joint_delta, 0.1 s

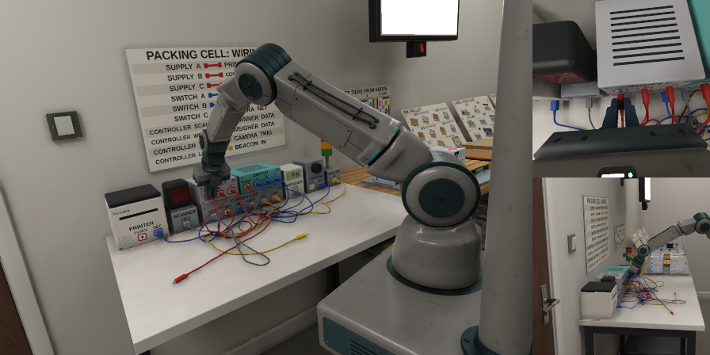R joints -27 49 -35 81 33 30 -4, 761 37 111, 48 -10 -87, -20 -98 0, 10. Torso joints 479. Base. Camera -139 569 415, 73 -64 -25, -68 -73 -10

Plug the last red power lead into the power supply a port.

R503508500489501494501490 B500500500
